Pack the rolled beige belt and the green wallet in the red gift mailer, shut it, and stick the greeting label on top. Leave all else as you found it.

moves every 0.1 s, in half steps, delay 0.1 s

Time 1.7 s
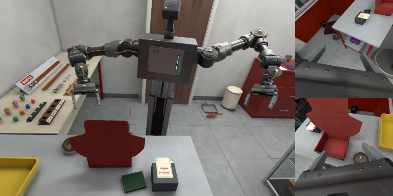C533 R430628429529564429412489453110e382591532 L659611429453563438452541578110e688542532

R500458500e500458500 L500458500e500458500
R500458500e500458500 L500458500e500458500
R500458500e500458500 L500458500e500458500
R500460500e500460500 L500458500e500460500
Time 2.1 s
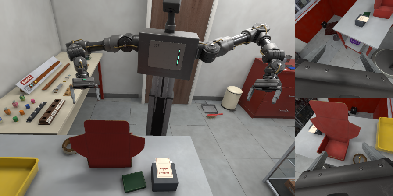C533 R430619429529564429412489453110e382582532 L659602429453563438452541578110e688534532

R500460500e500460502 L500460500e500460500
R500464500e502464502 L500464500e502462498
R500472500e504472503 L500472500e503464496
R500484500 L500484500e503478496
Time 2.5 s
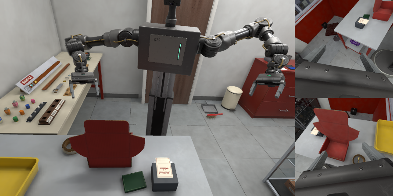C533 R430612429530564429412489453110e382574532 L659595429453563438452541578110e688526532

hold
hold
hold
hold
hold
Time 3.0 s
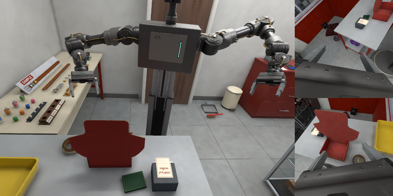C533 R430611429529564429412489453110e383574533 L659594429453563438453541578110e688525532

B500500498
B500500493
B500500486
B500500478
R498500502 B500500471
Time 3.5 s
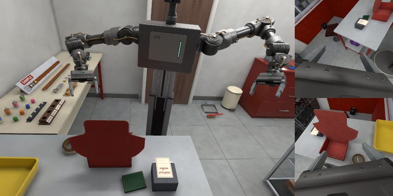C533 R428611432527564429411489456110e383574539 L657594426451563439455541579110e688525526

B500500464
L498500500 B500500458
L498500498 B500500452
R500500502 B500500446
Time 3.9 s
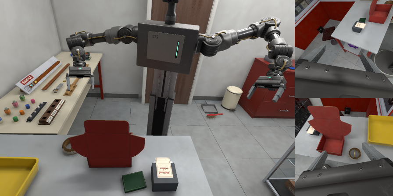C533 R417611446519564426407489466110e385574558 L644595413445563445464541584110e687525508

B500500439
B500500435
L498498502 B500500431
R498500502 B500500427
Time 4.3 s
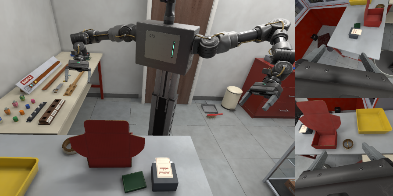C533 R404611470505564424402489484110e394574588 L620595396435563456480541589110e680525480

B500500422
B500500421
L498500500 B500500419
B500500416
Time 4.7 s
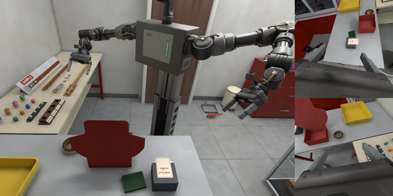C533 R394611504487564424401489507110e412574622 L587594382427563473501541591110e664525449

B500500416
B500500416
B500500416
B500500416
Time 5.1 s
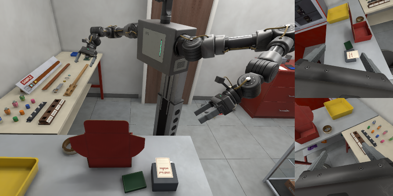C533 R392611542469564430406489532110e439574651 L548594375422563492524541588110e640525421

B500500418
B500500421
B500500426
B500500428
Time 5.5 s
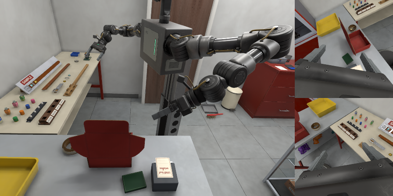C533 R400611578453564440416489554110e472574672 L511594378423563511545541579110e611525400

L502500498 B500500433
B500500437
B500500443
B500500449
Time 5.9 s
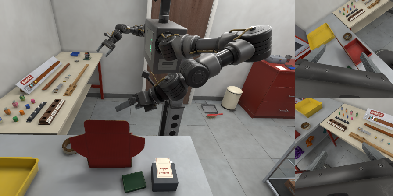C533 R412611605442564450429489569110e500574683 L481594387427563526560541569110e585525389

R500500498 B500500455
B500500461
L502500498 B500500467
B500500475
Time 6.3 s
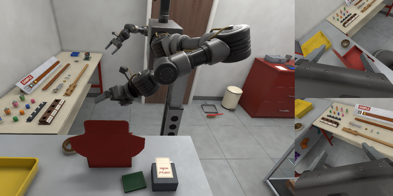C533 R423611621436564458438489578110e519574687 L463594396431563535568541560110e568525385

B500500483
R498498498 L502500498 B500500490
B501500496
R498500498 B508500499
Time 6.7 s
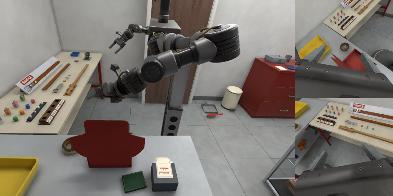C533 R427611626434564461442489581110e524574687 L458594399432563539571541557110e563525384

B519500500
L494500501 B531500501
B541500501
B550500500
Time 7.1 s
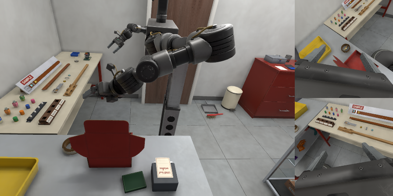C533 R419611626433564462442488581110e512574688 L449594400432562539570542557110e551525385

B557500500
B563500500
B565500500
B565500499
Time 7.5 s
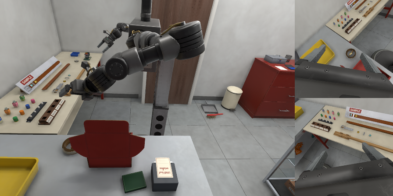C533 R392611627434564461442489581110e485574689 L423594401432563539571541557110e525525386

B564500499
B561500499
B554500500
B546500500
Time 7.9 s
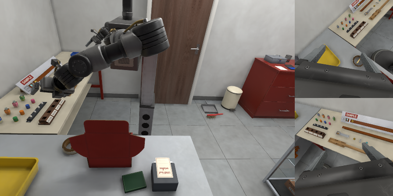C533 R365611629434564462442489581110e460574690 L395595402432563539571541557110e499525387

B537500500
B525500500
B513500500
B504500502
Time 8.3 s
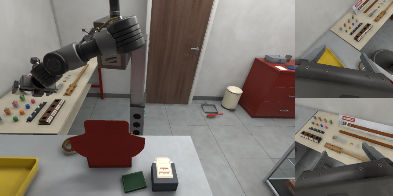C533 R350612629434565462442489581110e448574690 L380595403433563539571541557110e487525387

B500500508
B499500517
B499500526
L496502497 B500500534
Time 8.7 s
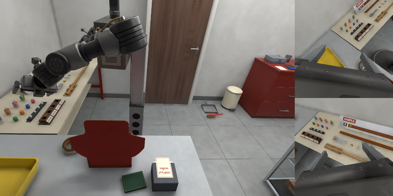C533 R349611626435564459440489579110e441574689 L386594400431563536569541559110e493525388

R496500497 L498502498 B501500542
R498500498 B500500549
B500500557
B500500562
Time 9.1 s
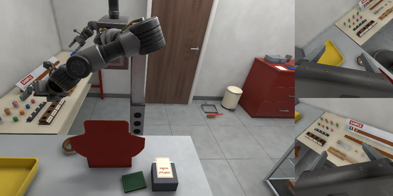C533 R336611609441564451430489570110e418574684 L404595390427563527561541568110e514525394

L504498499 B500500568
R498500498 B500500572
L500500500 B500500577
B500500579
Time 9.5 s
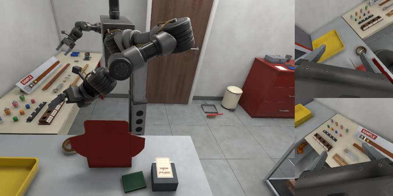C533 R323611580453564440416489554110e386574670 L435594380423563511545541579110e543525408

B500500581
B500500582
B500500583
B500500583
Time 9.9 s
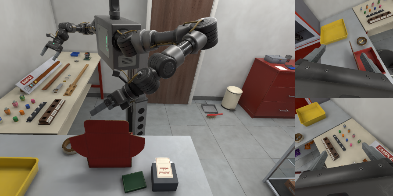C533 R316611544468564430406489532110e355574647 L473594378422563492524541588110e570525430

B500500581
B500500578
B500500574
B500500568
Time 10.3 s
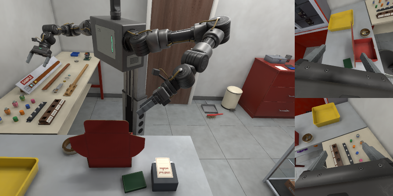C533 R317611508486564425401489509110e331574618 L509594384427563474503541591110e591525458

B500500563
B500500557
R498500502 B500500551
L498500500 B500500544
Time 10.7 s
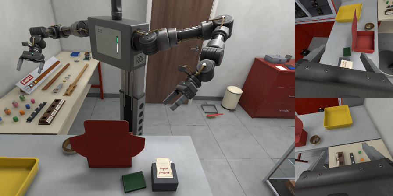C533 R324611481500564423401489490110e318574593 L536594395433563461486541590110e602525481

R500500502 B500500536
B500500527
R500500502 B500500518
L498500500 B500500510
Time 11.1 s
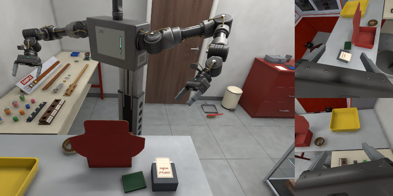C533 R330611468508564424403489480110e314574580 L549594402437563454477541588110e606525493

R498500502 L496500499
hold
hold
R500500500
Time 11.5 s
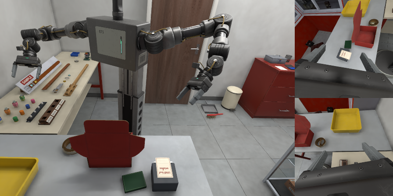C533 R330611467509564424403489479110e313574580 L550594403437563453476541588110e607525494

hold
hold
R509520485 L489520486
R519544467500500498460 L476542469
R530568449503500496460 L465562450
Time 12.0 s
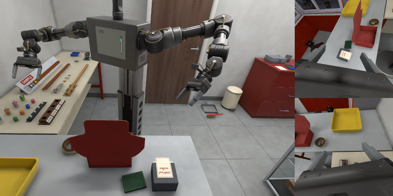C533 R332615464509564424403489480110e313578576 L548598401437562453476541588110e607527489

R539580438505502497460 L461574439502500498500
R545584436507502497460 L457580437507500497500
R549584436507504497460 L459582437509500494500
R553582439507504497468 L459582439512500492500
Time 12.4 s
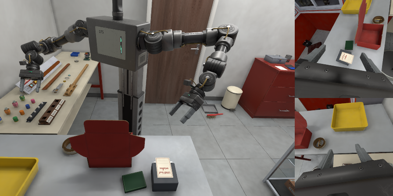C533 R341632451509567426402492481064e318599561 L539614388438565456477538590110e608537468

R556582442507504497500 L459584441514502491500
R558578442509504498500 L459582439516502491500
R564576443509504496500 L461584439518502489500
R572572445507504495500e564570435 L461586441519502487500
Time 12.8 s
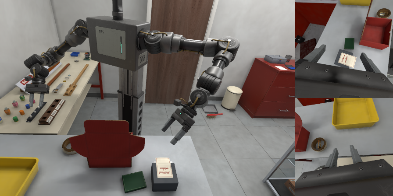C533 R353648439509571430402496483038e328615545 L531631376442574465481529594110e602550447

R577570450507506497500 L460586443519502487500
R583564453507506497500 L457586447516502489500
R584560457506504499500 L457586451516500489500
R588560458504504499500 L451588458516502489500e424560422
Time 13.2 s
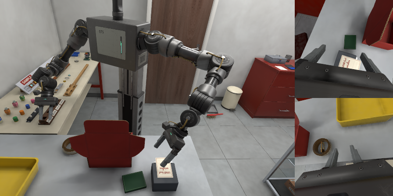C533 R370662429508574433401498486038e342627534 L522650364448582476484518597110e589565429

R587560462504504499500 L448588465516502489500e417554425
R584560466505504497500 L443592481516502489500
R573558470504504499500 L442590495516502489500
R556550474 L440582513514502491500
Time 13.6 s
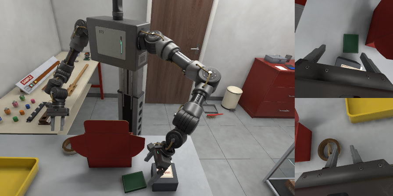C533 R386674421508576436401500488038e356635527 L511668360453588488487507599110e572576415

R538538483502502500500 L442572527512502490500
R520520492 L451556531509500494500
L464538526505500495500
R500500500 L480520517
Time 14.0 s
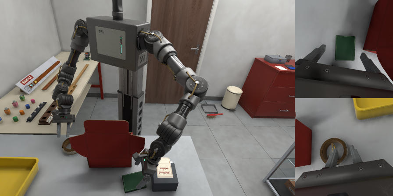C533 R392680418507577436401500489038e360636524 L501681365458590494488501599110e562584411

hold
hold
hold
L500500500
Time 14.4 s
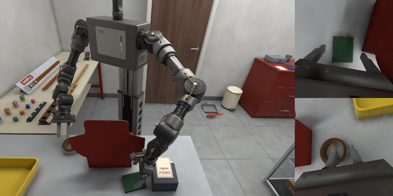C533 R392680418507577436401500489038e359636524 L500682366458591494488501599110e561585411

R499512496 L496512499502500500500
R500532490 L490534500
R501548484e514506492 L486550499
R502550482e518506491 L488552498
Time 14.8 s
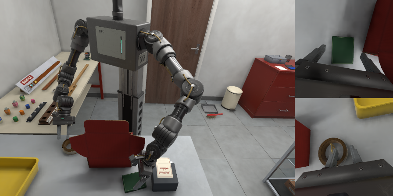C533 R392685416507577436401500489038e361636523 L498687366458591495488499599110e557588410

R501546484 L488546498
R503540486 L490542500
R500530490 L492532500
hold
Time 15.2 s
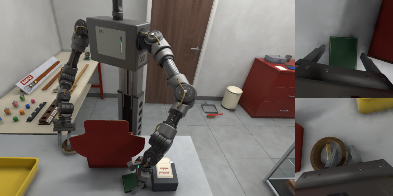C533 R392694413507577436401500489038e364637520 L496696365458591495488500599110e551594410

R500504498 L500504500
hold
R502498500498500500462 L500498500500500500466
R500498500
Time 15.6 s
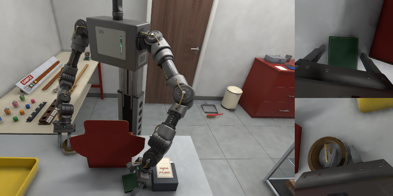C533 R392694413507576436401500489034e364637520 L496697365458591495488500599109e551594410

R500500502500500500500 L500500500
hold
hold
hold
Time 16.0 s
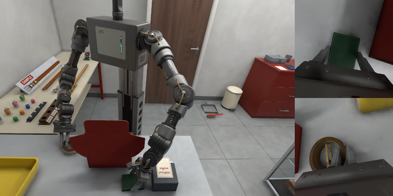C533 R392694413507576436401500489017e364637520 L496697365458591495488500599081e551594410

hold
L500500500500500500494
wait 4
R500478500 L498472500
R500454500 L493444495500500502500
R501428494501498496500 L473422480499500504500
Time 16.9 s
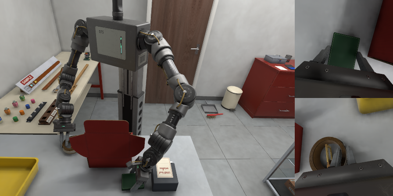C533 R392690413507577436401500489017e363636520 L496691365458591495488500599080e554591410

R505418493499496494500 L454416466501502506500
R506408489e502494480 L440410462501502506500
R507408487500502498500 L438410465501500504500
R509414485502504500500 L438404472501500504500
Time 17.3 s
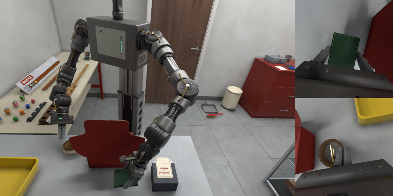C533 R393672411510576436401502488000e362635517 L485674358454589495488499599080e551583405

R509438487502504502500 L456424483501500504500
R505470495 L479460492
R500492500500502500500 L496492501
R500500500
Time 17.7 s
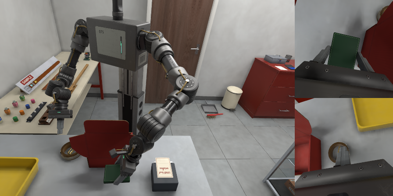C533 R394664410507577436400502490000e364634512 L479664356453588496488498599080e549579403

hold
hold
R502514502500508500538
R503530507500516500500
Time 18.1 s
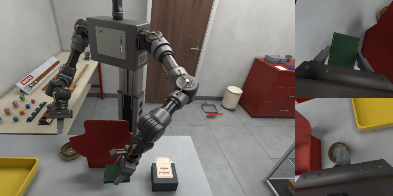C533 R394665410506576436400502492000e364634513 L479664356453588496488498599080e549579403

R502542511500524502500
R502544513500530502500
R501544515500532502500
R499542514500528502500
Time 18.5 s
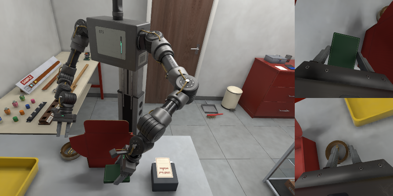C533 R395674412493577436401501512038e362635515 L479664356453588496488498599080e549579403

R500534510500522502500
R500526508500518500500
R501512504500510500500
hold
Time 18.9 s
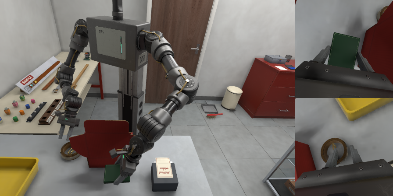C533 R395679414485577438403500524038e361633513 L479664356453588496488498599080e549579403

hold
R499522494
R497544485
R496552481e518504489
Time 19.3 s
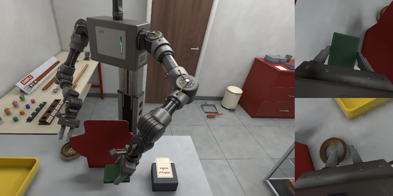C533 R395684412485577438403500524038e362633512 L479664356453588496488498599080e549579403

R495546483e520504492
R496542487e518504491 L500498500
R496538489
R497524493
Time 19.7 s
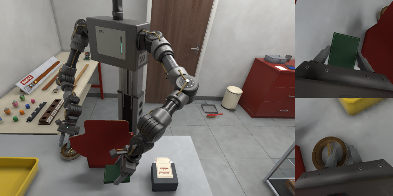C533 R394693409485577438403500524038e366634510 L479664356453588496488498599080e549579403

hold
hold
R500498500500500500462
hold
hold
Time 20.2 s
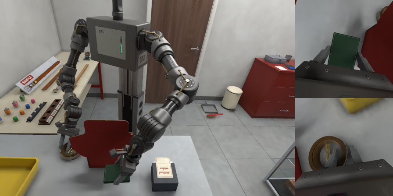C533 R394694409485577438403500524036e366634509 L479664356453588496488498599080e549579403

hold
hold
hold
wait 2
R502474500 L521496498500494500500
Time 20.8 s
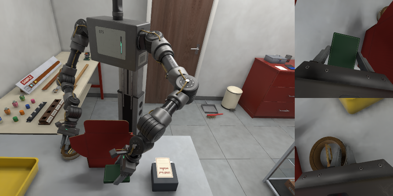C533 R394694408484577438403500524017e366634509 L479664356453588496488498599080e549579403

R502448498498496498500 L546494495500486500500
R509420496495486493500 L571490491500476502500
R519406496492476490500 L581490491500472502500
R531396496493470493500 L584490490500470500500
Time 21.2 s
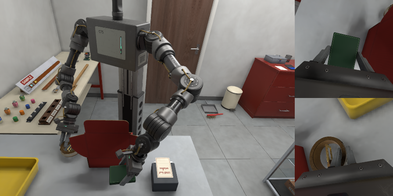C533 R395683408491576436402503518017e362633512 L489663354453588490477498597080e559578407

R540398496496470497500e513504496 L577490491500472500500
R548410493500474502500e535506478 L560492494500478500500
R554426494503480505500e549506467 L545496497500486500500
R547442497505486507500e554504466 L525498499
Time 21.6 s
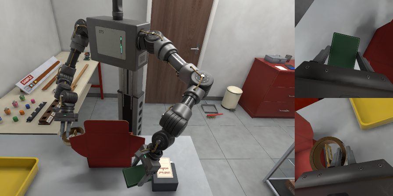C533 R404663407504575434400504498017e367634508 L504661353456588482460498592080e568576412

R533460498505492507500e550504471 L509498498500498500500
R518480500e534504482
R506492499e514502492
Re504500499
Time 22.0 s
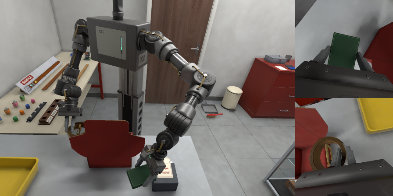C533 R410656407504577436400500493017e374635504 L506661352456588482459498591080e569576413

hold
hold
hold
hold
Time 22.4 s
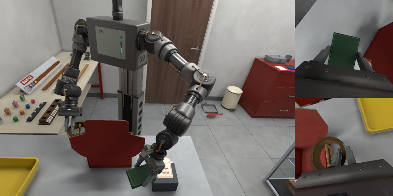C533 R410656407504577436400500493017e374634504 L506661352456588482459498591080e569576412

R502500502
hold
hold
hold
B499500501
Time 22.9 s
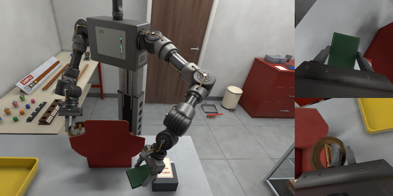C533 R410656407504577436400500493017e374634505 L506661352456588482459498591080e569576413

B491500511
B476499528
R507496505 L507496507 B461498546
R514490513 L515492515498498502500 B452498555
